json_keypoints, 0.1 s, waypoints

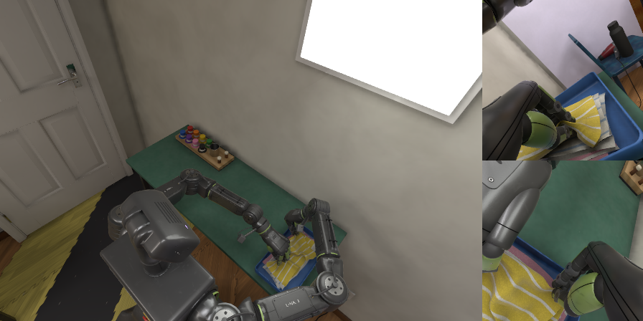R 544 -160 53, 0 -27 -96, 0 96 -27, 0, tips 15 35 123, 21 46 124, 5 45 124, -13 47 122, -28 49 109. L 399 -189 50, 1 -34 -94, -1 94 -34, 0, tips 14 -39 125, 25 -48 125, 4 -50 126, -13 -47 122, -28 -49 109. Base. Camera -64 -327 1076, 54 43 -72, 66 -75 5
{"right": {"points": [543.7, -128.0, 169.0, 544.0, -169.7, 56.1, 543.9, -150.4, 50.7], "thumb": [14.7, 34.8, 123.3], "index": [20.8, 46.3, 124.2], "middle": [5.2, 45.4, 124.5], "ring": [-12.7, 47.4, 122.0], "little": [-28.1, 49.0, 108.8]}, "left": {"points": [398.0, -147.4, 163.2, 399.0, -179.1, 47.1, 399.2, -197.9, 53.9], "thumb": [13.9, -38.6, 124.8], "index": [25.5, -47.8, 124.9], "middle": [4.0, -49.8, 125.5], "ring": [-12.9, -47.5, 121.7], "little": [-27.5, -49.3, 109.3]}, "base": [0.0, 0.0, 0.000]}

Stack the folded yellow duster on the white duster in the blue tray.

{"right": {"points": [543.6, -127.9, 168.9, 543.9, -169.7, 56.0, 543.8, -150.4, 50.6], "thumb": [16.7, 50.8, 117.3], "index": [19.8, 38.4, 120.2], "middle": [4.2, 43.4, 122.5], "ring": [-12.7, 49.4, 122.0], "little": [-28.1, 51.0, 109.8]}, "left": {"points": [397.7, -147.3, 164.0, 398.7, -179.1, 47.9, 398.9, -197.9, 54.7], "thumb": [17.3, -62.8, 115.4], "index": [19.7, -35.9, 119.9], "middle": [4.6, -43.5, 122.6], "ring": [-12.9, -48.1, 121.7], "little": [-27.8, -48.9, 109.2]}}
